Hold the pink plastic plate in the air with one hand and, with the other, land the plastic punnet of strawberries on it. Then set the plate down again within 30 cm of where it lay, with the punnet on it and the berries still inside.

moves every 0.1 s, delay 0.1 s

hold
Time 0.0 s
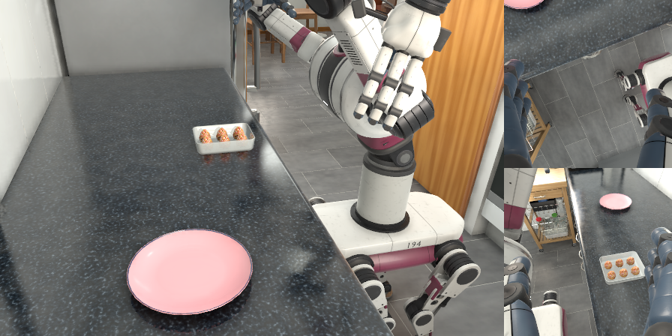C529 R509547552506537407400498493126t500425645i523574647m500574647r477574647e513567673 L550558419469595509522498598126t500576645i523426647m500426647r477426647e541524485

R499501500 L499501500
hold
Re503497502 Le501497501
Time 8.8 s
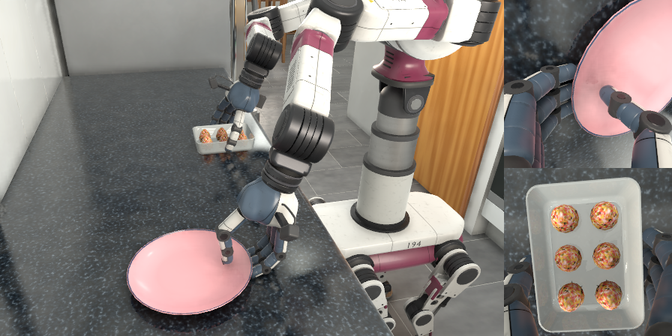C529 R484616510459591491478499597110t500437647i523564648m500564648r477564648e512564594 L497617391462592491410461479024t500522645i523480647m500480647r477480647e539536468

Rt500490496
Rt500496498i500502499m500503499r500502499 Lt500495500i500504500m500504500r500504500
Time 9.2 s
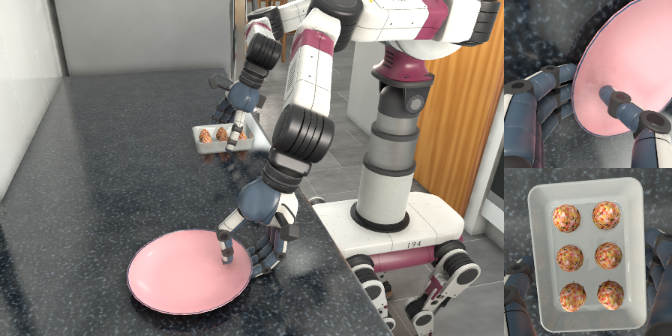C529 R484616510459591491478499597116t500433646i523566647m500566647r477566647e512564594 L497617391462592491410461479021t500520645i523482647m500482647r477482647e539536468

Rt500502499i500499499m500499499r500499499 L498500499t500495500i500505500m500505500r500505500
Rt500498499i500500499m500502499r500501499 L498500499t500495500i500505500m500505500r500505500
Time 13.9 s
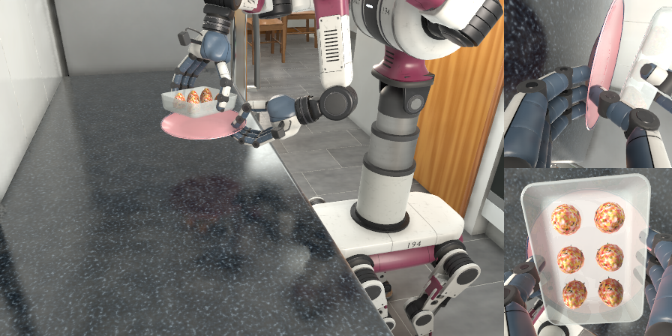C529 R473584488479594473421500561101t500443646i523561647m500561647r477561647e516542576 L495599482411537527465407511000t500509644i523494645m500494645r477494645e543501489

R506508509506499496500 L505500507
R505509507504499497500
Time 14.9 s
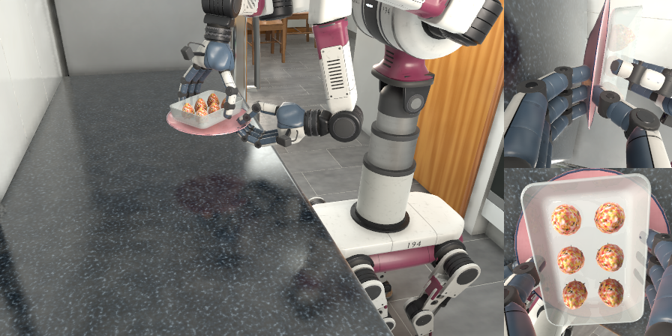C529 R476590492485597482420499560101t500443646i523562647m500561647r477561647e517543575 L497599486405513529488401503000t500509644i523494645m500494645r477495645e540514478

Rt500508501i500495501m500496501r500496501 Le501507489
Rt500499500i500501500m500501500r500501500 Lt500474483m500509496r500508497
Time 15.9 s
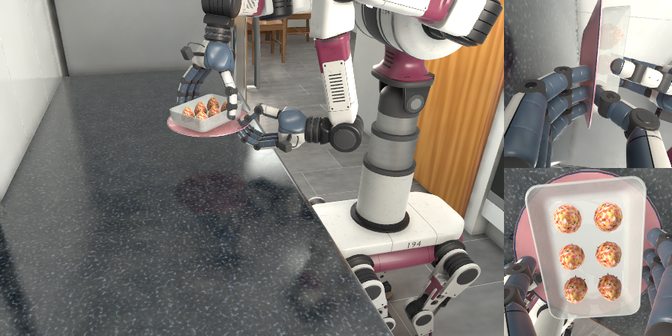C529 R476590492486597482420499560119t500431645i523568647m500568647r477568647e517544575 L497599486405506529494400502000t500510644i523494644m500494644r477494645e540517473

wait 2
R500491500t500496500i500505500m500505500r500505500
R500481500t500494500i500506500m500506500r500506500
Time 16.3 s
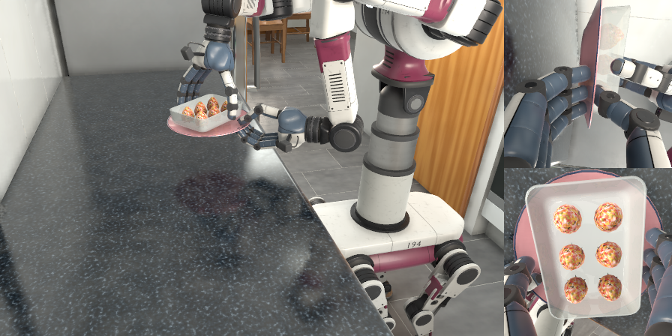C529 R476590492486597482420499560120t500430645i523568647m500568647r477568647e517544575 L497599486405506529494400502000t500510644i523494644m500494644r477494645e540517473

R501472502e500487500
R501468506i500502500m500502500r500502500e499488504 L500499499
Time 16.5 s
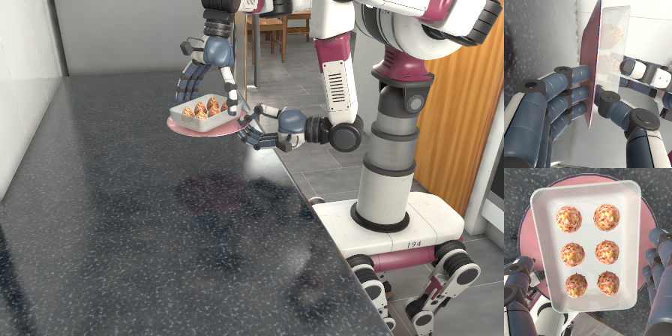C529 R476586492485597482420499561126t500427645i523572647m500572647r477572647e517541574 L497599486405506529494400502000t500510644i523494644m500494644r477494645e540517473

R501470519 L498500493e504501488
R502475532 L496501485e508500477
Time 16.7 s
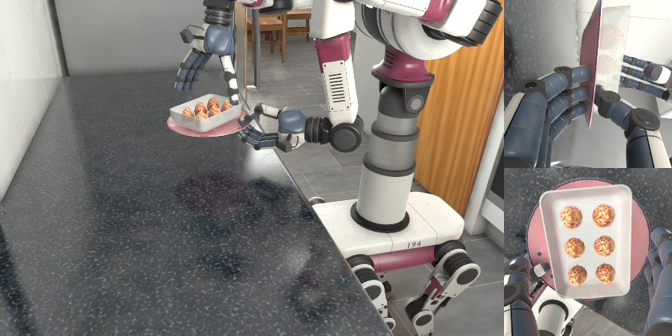C529 R476579493485597482420499560126t500424645i523574647m500574647r477574647e516539575 L497599486405506529494400502000t500510644i523494644m500494644r477494645e540517473

R502482543 L495501476e514500465
R503486548 L494501469t500473482i500509497m500509497e514500468
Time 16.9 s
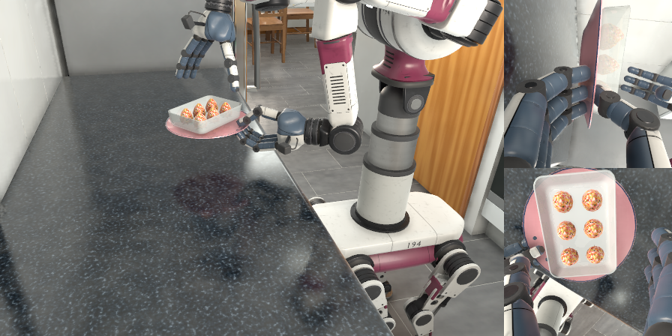C529 R477574499485597482420499560126t500424645i523574647m500574647r477574647e513538582 L496600483405506529494400502000t500510644i523494644m500494644r477494645e542517469

R504489551 L493501463e512502475
R503489551 L491502461e509502482
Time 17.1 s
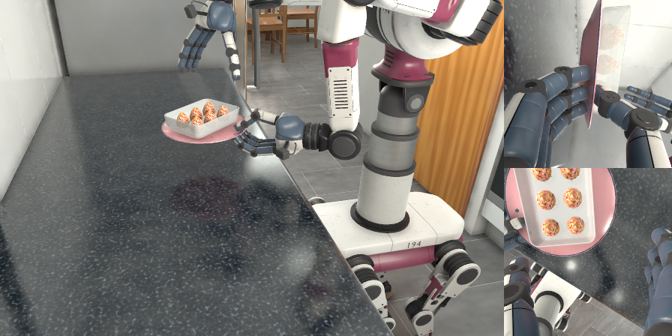C529 R477570509485597482420499561126t500424645i523574647m500574647r477574647e510538592 L495600477404506529494400501000t500510644i523494644m500494644r477494645e545517461

R502490547e493492547 L491502459e507503484
R503492541e497487543 L491502459500500501500e507506485
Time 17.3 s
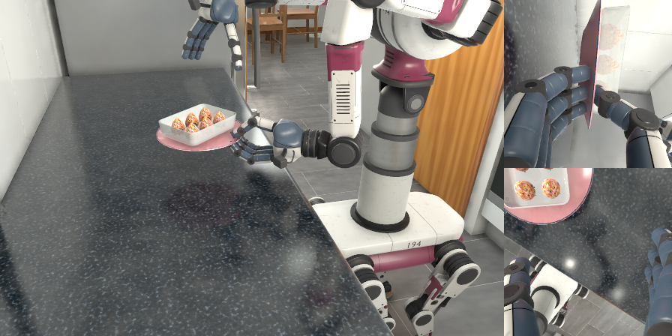C529 R478568520484597481420499561126t500424645i523574647m500574647r477574647e507539603 L493600468405506529494400502000t500510644i523494645m500494645r477494645e547518457

R503493532e499491532 L492501458e507507485
R502496522e500498520 L492503459
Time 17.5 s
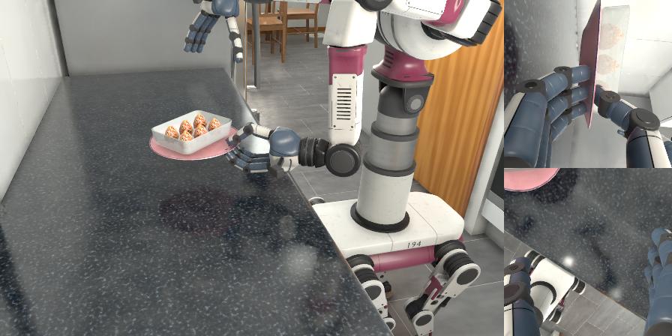C529 R479566529484597481420499561126t500424645i523574647m500574647r477574647e506536612 L491601460405506530494400502000t500510644i523494645m500494645r477494645e548519454

R500498511 L491506462500500500500
L492512467499500499500
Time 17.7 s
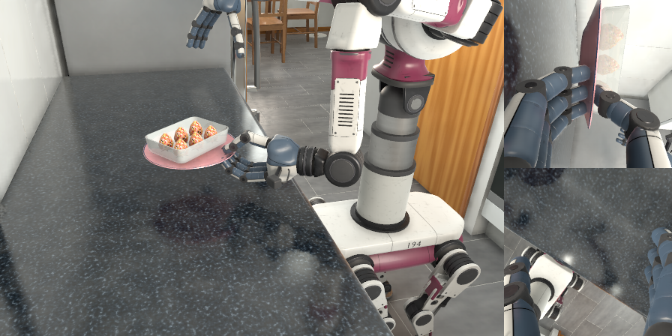C529 R479565534485597482420499561126t500424645i523574647m500574647r477574647e506536617 L489601451405506530494400502000t500510644i523494645m500494645r477494645e550521451

L496519479499499497500
L499523491499499495500
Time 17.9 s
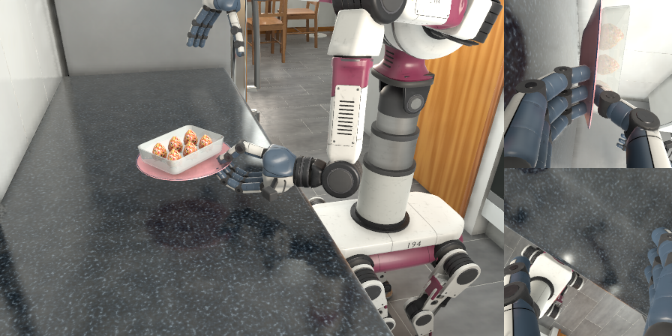C529 R479565535485597482420499560126t500424645i523574647m500574647r477574647e506535618 L487604444405507530493400502000t500510644i523494645m500494645r477494645e551524449

R500500501 L499518499498499494500e494506507
L500511501497499493500e494496509
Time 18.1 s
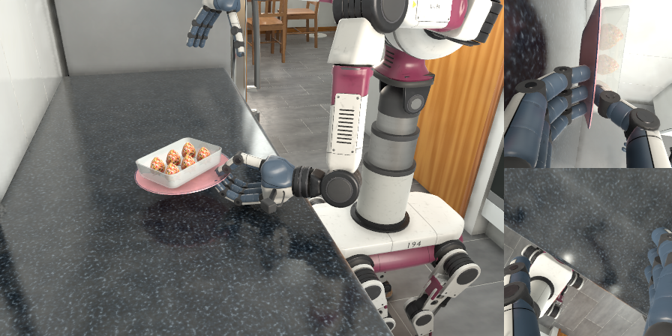C529 R479565535486597482420499560126t500424645i523574647m500574647r477574647e506535617 L487609441405511530490401503000t500510644i523494645m500494645r477494645e551527448

L500506501497499491500e495488511
L500504501497500489500
